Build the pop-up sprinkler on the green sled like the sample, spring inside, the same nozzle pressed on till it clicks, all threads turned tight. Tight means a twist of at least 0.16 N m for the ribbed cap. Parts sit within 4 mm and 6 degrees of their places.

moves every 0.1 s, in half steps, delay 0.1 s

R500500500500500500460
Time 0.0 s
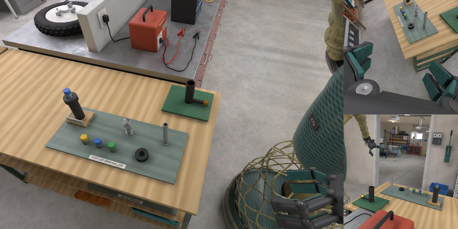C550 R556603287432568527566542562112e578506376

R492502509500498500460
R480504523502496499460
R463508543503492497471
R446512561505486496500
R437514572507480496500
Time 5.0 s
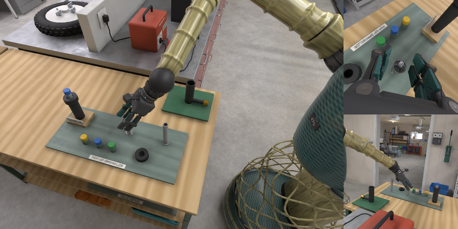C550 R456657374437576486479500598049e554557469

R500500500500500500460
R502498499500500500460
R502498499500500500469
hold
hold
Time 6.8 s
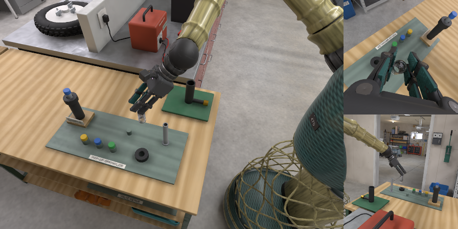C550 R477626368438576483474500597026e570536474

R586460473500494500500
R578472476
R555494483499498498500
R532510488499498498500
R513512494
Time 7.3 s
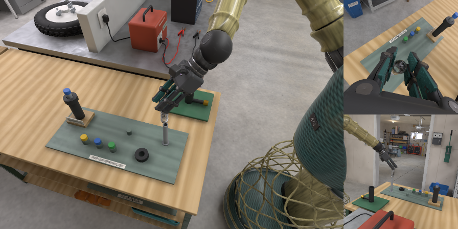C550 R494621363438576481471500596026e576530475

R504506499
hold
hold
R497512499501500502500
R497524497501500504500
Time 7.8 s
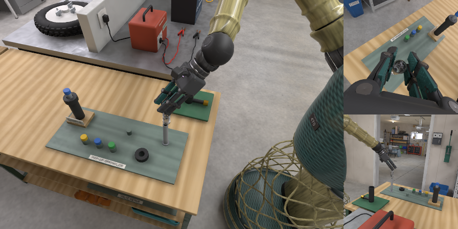C550 R495622363438576481471500596026e576530475

R499528496
R500526500
R500532500e484524503
R500542500
R500554500
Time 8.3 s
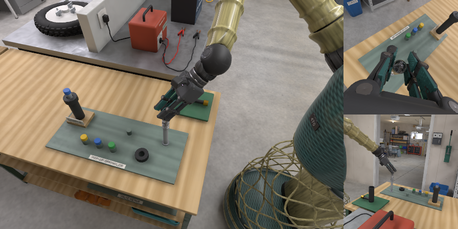C550 R495632363437575481471500596026e571536475

R500562500
R501566497
R502566499
R500564500
R500556500
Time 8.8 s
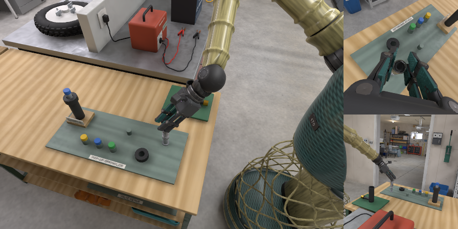C550 R495649363437576481471500596026e563547474

R500542500
R500526500
R502512499
hold
hold
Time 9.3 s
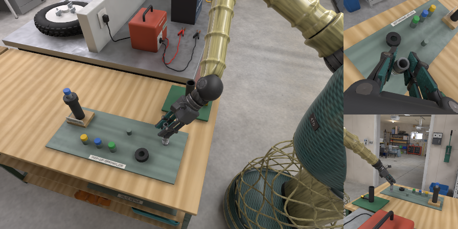C550 R495655363437575481471500596026e560552474

hold
R500502500501500497522
hold
R500502500500500500500
hold
hold
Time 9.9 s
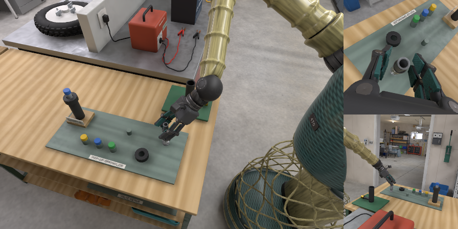C550 R494656363437575481471499596048e560552474

R501500497
hold
R500492500
R500480500
R502472499
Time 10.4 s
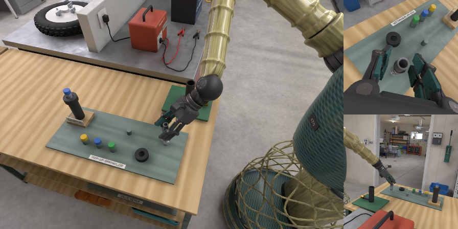C550 R494654363437575481471499596048e561550474

R501466497
R501468497
R502474499
R500484500
hold
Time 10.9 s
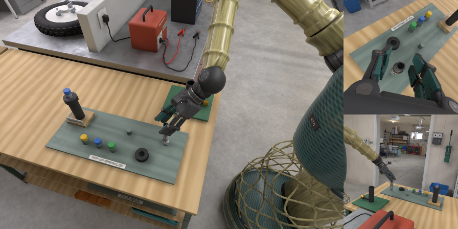C550 R495647363437575481471499596048e564545474

R500500500
hold
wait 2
R500500500500500500460
R500500500500500500460
R502500499500500500460
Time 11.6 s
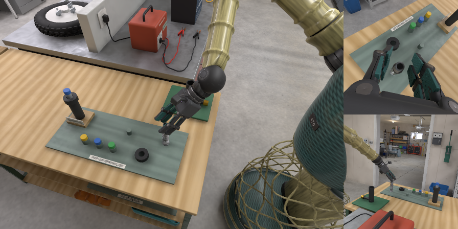C550 R495647363437575481471499596024e564545474

R501498497500500500475
R499500498
hold
hold
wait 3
R500494500
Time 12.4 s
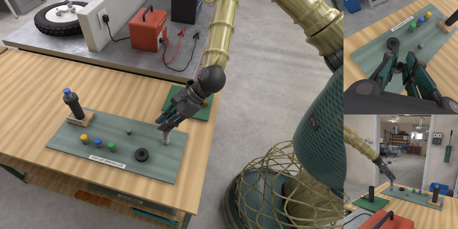C550 R495647363437575481471500596018e564545474

R500478500
R502456499
R504430501500502500500
R511412507500508500500
R529420525500518500500
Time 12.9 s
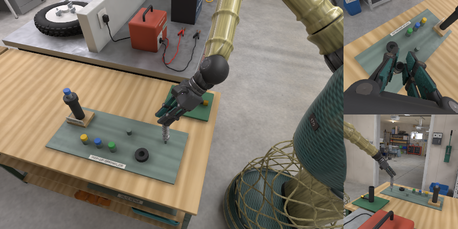C550 R496633364437575483473500596018e571536475

R547436542500530500500
R555450554500536500500
R558460559502536499500
R561468561502536499500
R561470563501538497500
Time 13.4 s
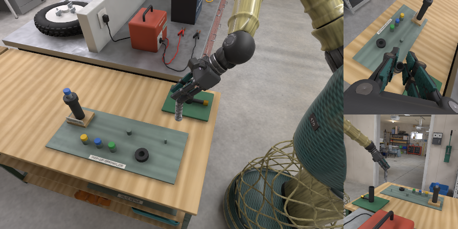C550 R510619378434575502503500600018e586525480

R560474565499538498500
R561476567500538500500
R559478569502538499500
R556480571502536499500e547488523
R548486573502536499500
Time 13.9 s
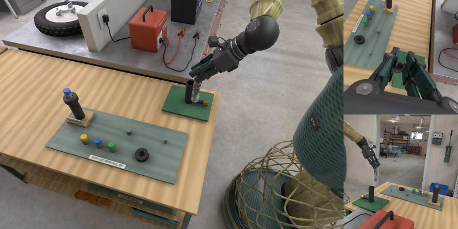C550 R527612397438575524537501593018e600520487

R535492573502532499500
R515500556501522497500
R499504536500514500500
R495506516
hold
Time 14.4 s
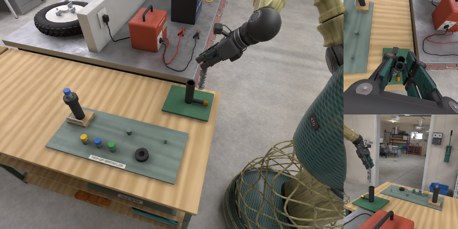C550 R530612410444575534553500585018e606521492

hold
hold
R489498512
R477498526
R470500537499500498500
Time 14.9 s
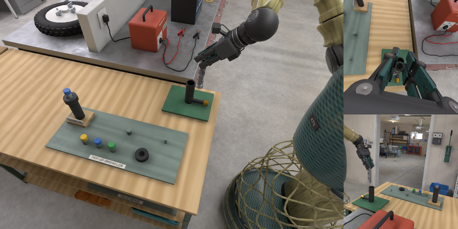C550 R528612413444575535553500585018e607522494

R466502540
R472502532
R482506522
R489508512
R495512504
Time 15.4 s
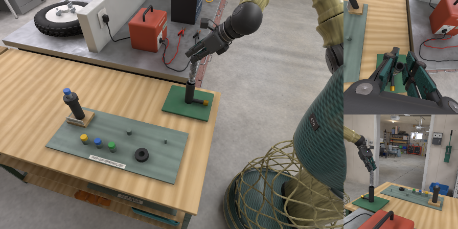C550 R521613421445576534553500585018e609526499

R500518500
R502526499
R499536498
R499546498
R499558498e466524500
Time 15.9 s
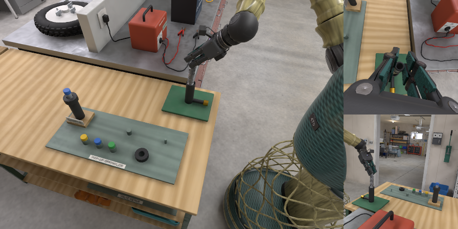C550 R521622421445576535553500585018e604529498

R502566499e462530499
R500566500e463528497
R500560500e467526496
R501544497e474520496
R501528497
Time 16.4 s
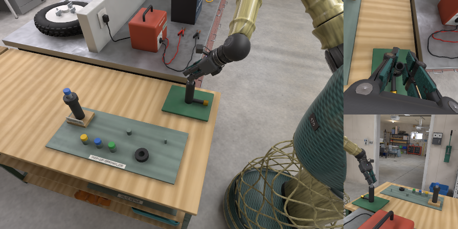C550 R521638421444576535553500585018e595536498

R502512499
hold
hold
R500500500500500500540
R500500500500500500540
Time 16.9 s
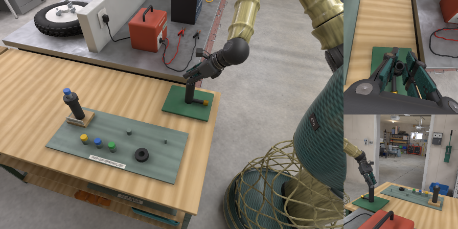C550 R521640421444576534553500585021e594537498

R500500500500500500540
R499498498500500500540
hold
hold
R500500500
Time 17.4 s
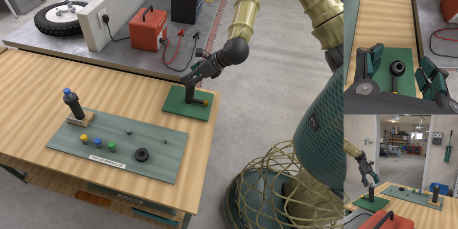C550 R521640421444576534553500585079e594537498

hold
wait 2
R503490497
R505470496
R501456483504494499500
R488452462509482495500
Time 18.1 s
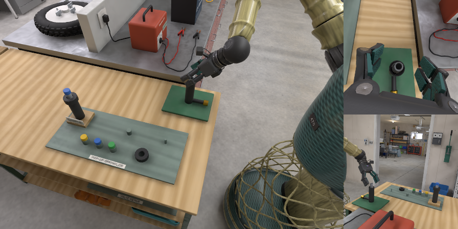C550 R522636420444576534552500585080e596534497

R471464442513470494500
R458488432516458491500
R451508429520452490500
R449516430520450492500
R451520429520450492500
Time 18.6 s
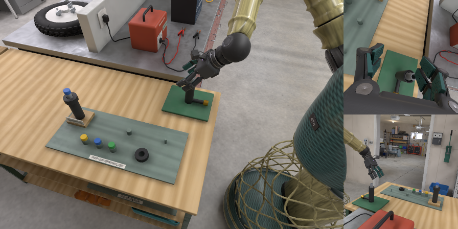C550 R512631404440576525519483597080e587527483

R451520431520450492500
R454520435517450486500
R458522438514452479500
R458522440513454475500
R459524442511454474500e461516468
